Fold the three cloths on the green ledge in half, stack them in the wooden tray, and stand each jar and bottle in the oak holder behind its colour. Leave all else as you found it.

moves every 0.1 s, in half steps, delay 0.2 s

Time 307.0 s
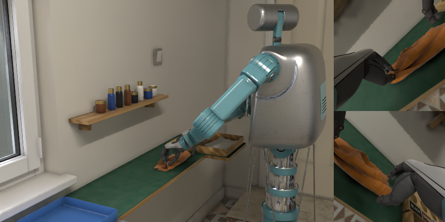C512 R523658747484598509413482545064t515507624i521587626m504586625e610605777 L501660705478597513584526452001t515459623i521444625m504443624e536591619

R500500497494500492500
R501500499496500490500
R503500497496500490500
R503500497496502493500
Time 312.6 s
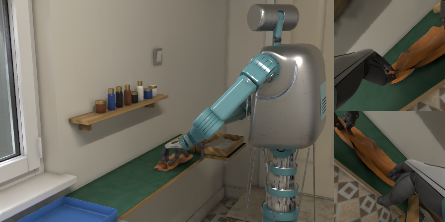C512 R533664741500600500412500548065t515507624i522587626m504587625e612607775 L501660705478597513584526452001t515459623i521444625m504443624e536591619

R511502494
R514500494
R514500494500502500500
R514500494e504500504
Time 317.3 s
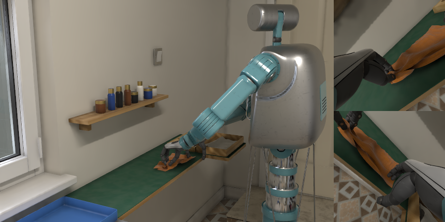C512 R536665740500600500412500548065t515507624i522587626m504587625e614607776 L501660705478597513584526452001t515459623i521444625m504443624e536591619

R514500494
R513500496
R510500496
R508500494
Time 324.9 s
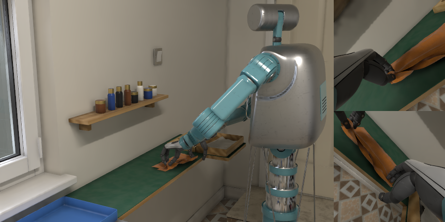C512 R537665739500600500412500548042t516518624i521575626m504575625e615608775 L501660705478597513584526452001t515459623i521444625m504443624e536591619

R494500503t499503500i500495500m500495500
R494500503t500503500i500494500m500495500
R494500503t500504500i500494500m500495500
R494500503t500504500i500494500m500495500
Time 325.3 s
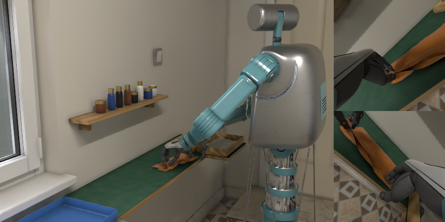C512 R536665740500600500412500548033t515521624i521569626m504570625e614608775 L501660705478597513584526452001t515459623i521444625m504443624e536591619

R494500503t500504500i500494500m500495500
R494500503t500504500i500494500m500495500
R494500503t500504500i500494499m500495500
R496502504t500504500i500493499m500495500
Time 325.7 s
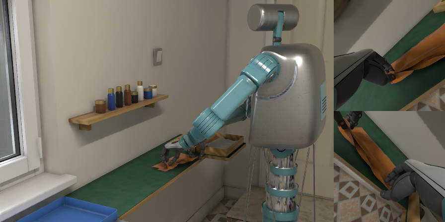C512 R535665740500600500412500548023t515526624i521562626m504564625e614607775 L501660705478597513584526452001t515459623i521444625m504443624e536591619

R494502503t500504500i500494500m500495500
R496500501t500504500m500495500
R496500501t500504500i500495500m500495500
R496500501t500504500i500494500m500495500
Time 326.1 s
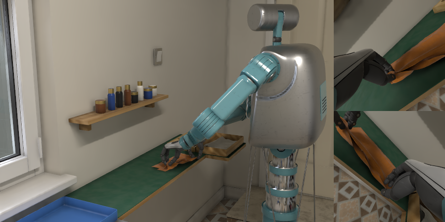C512 R534665741500600500412500548012t515530624i521556626m504558625e613607775 L501660705478597513584526452001t515459623i521444625m504443624e536591619

Rt500505500i500494499m500494499
Rt500505500i500494499m500494500
R500502500t500505500m500495500
Rt500505500m500495500
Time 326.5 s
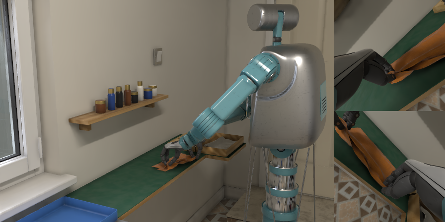C512 R533665741500600500412500548002t515535624i521550625m504552625e613607775 L501660705478597513584526452001t515459623i521444625m504443624e536591619

Rt500506500m500496500
Rt500505498i499496498m500498499
Rt501513496i498490496m500496498
Rt502520493i498486494m501494497
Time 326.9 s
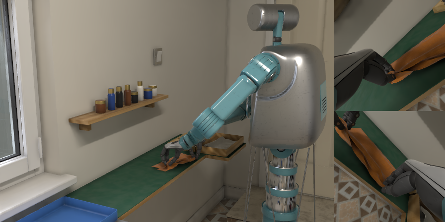C512 R533665741500600500412500548000t515536625i522550626m504549626e613607775 L501660705478597513584526452001t515459623i521444625m504443624e536591619

Rt502522492i498485493m501493496
Rm501494497
Ri496486494
hold
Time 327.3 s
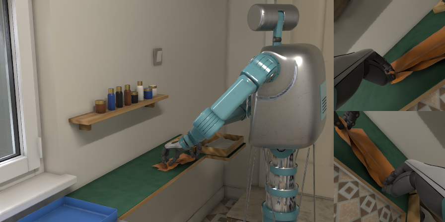C512 R533665741500600500412500548000t516537625i522549625m505547625e613607775 L501660705478597513584526452001t515459623i521444625m504443624e536591619

R499500501
R499496501499500501500 L500498500
R499492501 L497494500499500499500
R499488501501502501500 L496488501497500497500
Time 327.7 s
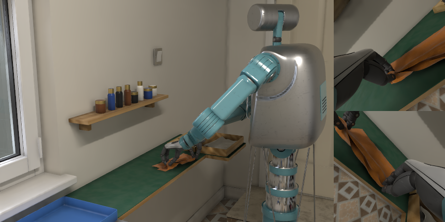C512 R533664742500600500412500548000t516537625i523548625m505547625e613607775 L501660705478597513584526452001t515459623i521444625m504443624e536591619

R496482501503502503500 L496486501497500497500
R493478502 L496482501497500494500
R493474504500500503500 L496478501497500494500
R492468506501500504500 L494474503496498493500
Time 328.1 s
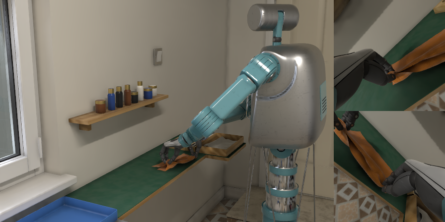C512 R532661742499600501413498548000t516537625i523548625m505547625e612607775 L500657705481597511585522452001t515459623i521444625m504443624e535589619

R490466507e489490511 L494474503496498493500
R487464507501500501500e486488512 L493470504497500494500
R487466507e486488509 L494472503497500494500
R487464507501500501500 L494470503496500493500
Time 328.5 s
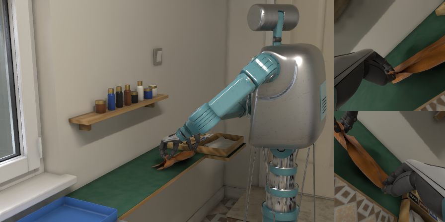C512 R530654743497600501413496548000t516537625i523548625m505547625e611605777 L499652705485598509586517452001t515459623i521444625m504443624e532586619

R487466507 L494470503496500493500
R486466509 L494470503496500496500
R485466507 L494470503497500497500
R486466509501500501500 L496470501497498494500
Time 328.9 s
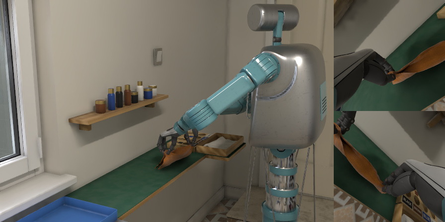C512 R527647745496600502413495548000t516537625i523548625m505547625e608602779 L498645706489599506586512451001t515459623i521444625m504443624e529583620

R485466510 L496470501497498494500e486480503
R483468512 L496472501497500494500e486480503
R485470510 L494472503499500496500e490482502
R485470507 L494472503
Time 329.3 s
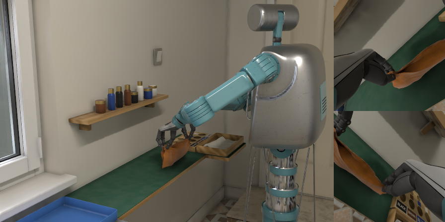C512 R524639747495600503413495548000t516537625i523548625m505547625e605600780 L497639706493600504587508452001t515459623i521444625m504443624e527579620

R486474509 L499476501499498499500
R489480509 L499482501497500497500
R490484507 L499484501
R493488504 L499488501
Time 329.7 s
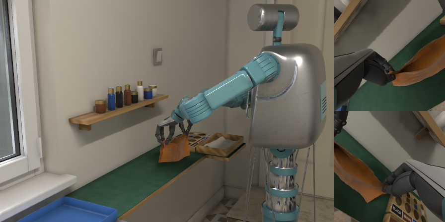C512 R521634749495600502413495548000t516537625i523548625m505547625e603597781 L497634707495600502588506452001t515459623i521444625m504443624e526577621

R494492503 L499492501
R496496501 L499496501500498500500
hold
hold
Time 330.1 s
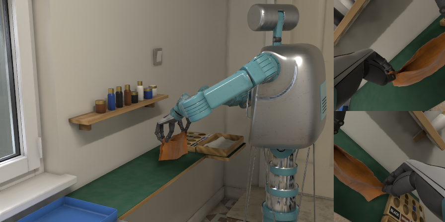C512 R520632750495600503413495548000t516537625i523548625m505547625e602597781 L496632707495600502588505452001t515459623i521444625m504443624e525576621

hold
hold
hold
hold
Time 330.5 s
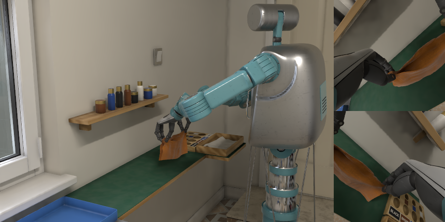C512 R520632750495600503413495548000t516537625i523548625m505547625e602596781 L496632707495600502588505453001t515459623i521444625m504443624e525576621

hold
hold
hold
hold
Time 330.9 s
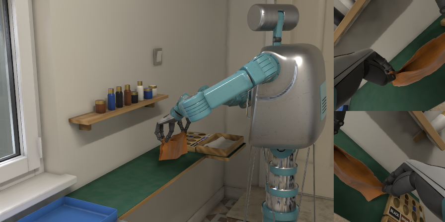C512 R520632750495600503413495548000t516537625i523548625m505547625e602597781 L496632707495600502588505453001t515459623i521444625m504443624e525576621

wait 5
R500498503 L500498503
R502496507 L502498507
R502494513500500503500 L500498511
R502492516 L500496514501500501500
R502492518501500501500 L502496521
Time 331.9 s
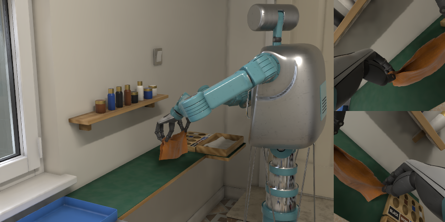C512 R520631751494600503413494548000t516537625i523548625m505547625e602596782 L496632708495600502588505453001t515459623i521444625m504443624e525576622

R500490523501500501500e505490521 L503496525501500501500
R502488527501500501500 L503494528503500503500
R503486531503500503500 L502494530
R503484531 L503494531501500504500
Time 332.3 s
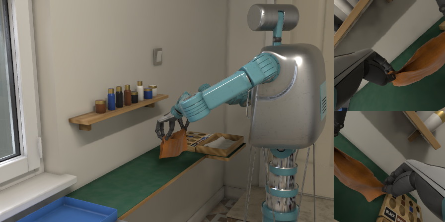C512 R520629756493600503413492548000t516537625i523548625m505547625e603595786 L497631713494600504588507453001t515459623i521444625m504443624e524577626

R502484533500500503500 L503494534
R502484533501500504500 L502494533503502503500
R502486533 L502494533
R500486531503500503500 L505494532503500503500
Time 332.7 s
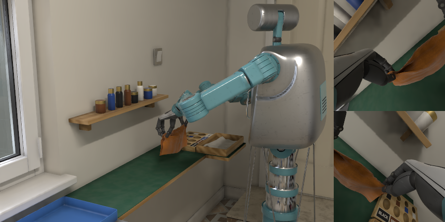C512 R520626763491599504413490548000t516537625i523548625m505547625e606594790 L497630720491600505587510452001t515459623i521444625m504443624e524579632

R502484533 L502494533501500504500e495500531
R502486530500500503500 L502494530
R503488525500500503500 L503494525501500501500
R503490520 L503496520501500501500
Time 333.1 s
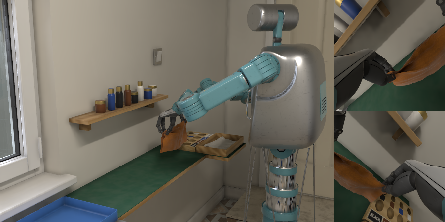C512 R521623769489599506413488548000t516537625i523548625m505547625e608592794 L497628727489599506587512452001t515459623i521444625m504443624e523579638

R500492517501500501500 L502496518
R499494513 L500498514501500501500
R500496508501500501500 L500498508
hold
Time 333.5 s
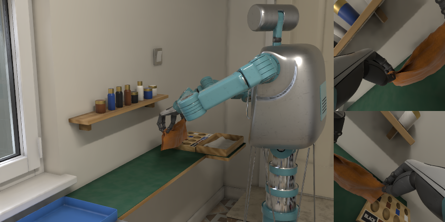C512 R521621773488599506413486548000t516537625i523548625m505547625e610591796 L498627731489599507587513452001t515459623i521444625m504443624e523580642

hold
L500500500
hold
hold
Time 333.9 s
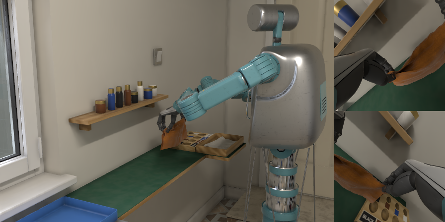C512 R521621774487599507413486548000t516537625i523548625m505547625e610591797 L498627731488599507587514452001t515459623i521444625m504443624e523580642

B499498500
B497490500
B493479500
B489467500
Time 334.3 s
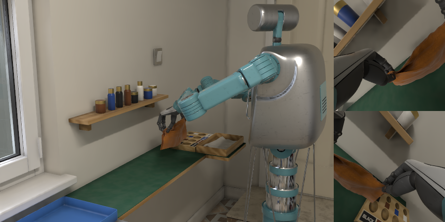C512 R522621774488599507413486548000t516537625i523548625m505547625e611591798 L499627732489599507587514452001t515459623i521444625m504443624e524580643

L504498504499500501500 B486457500
B484450501
B482445501
B481442500
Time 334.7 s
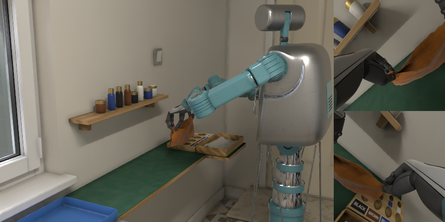C512 R536621788487599507413486548000t516537625i523548625m505547625e625591811 L513627745488599507587514452001t515459623i521444625m504443624e538580656

B480441500
B481443500
B483447501
B485454501
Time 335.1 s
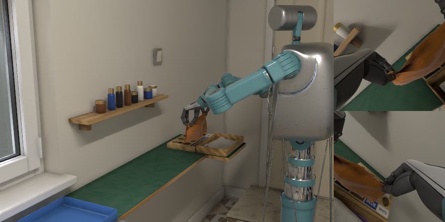C512 R556621807487599507413486547000t516537625i523548625m505547625e645591830 L533627764488599507587514452001t515459623i521444625m504443624e558580675

B487462500
B490472500
B494483500
hold
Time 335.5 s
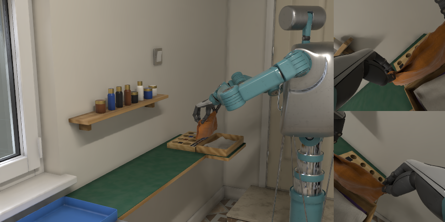C512 R570621819487599506413486547000t516537625i523548625m505547625e658591842 L547627777488599507587514453001t515459623i521444625m504443624e572580688

hold
hold
L500500500
hold
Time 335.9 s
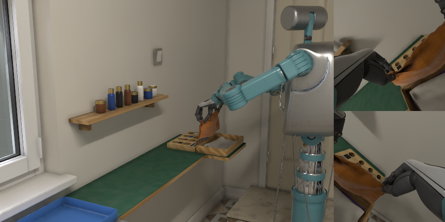C512 R570621820487599507413486547000t516537625i523548625m505547625e659591843 L547627777488599507587514453001t515459623i521444625m504443624e573580689

hold
hold
hold
hold
